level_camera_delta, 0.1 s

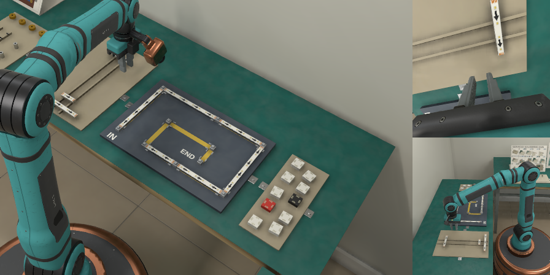R -182 1117 1183, 0 100 -1, 58 1 82, 23. Camera 1179, 5 78 63, 100 -7 0

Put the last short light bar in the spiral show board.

R477509559501500501500
